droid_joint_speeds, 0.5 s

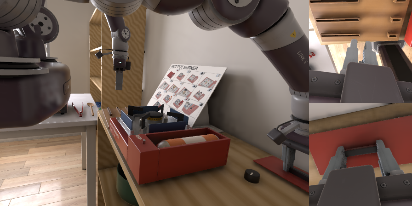R joints 11 79 1 46 5 38 -15, 671 -291 25, 27 1 -96, 0 -100 -1, 59. L joints 20 3 43 106 0 29 -36, 347 294 147, -1 -1 -100, -26 -97 1, 14. Torso joints 724. Base. Camera 158 -492 262, 41 88 -22, 91 -41 7

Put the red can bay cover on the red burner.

[-0.03, -0.59, 0.13, 0.52, 0.00, -0.05, -0.05, 0.48, 0.00, 0.00, 0.00, 0.00, 0.00, 0.00, 0.00, 0.85, 0.000, 0.000, 0.000, 0.000]
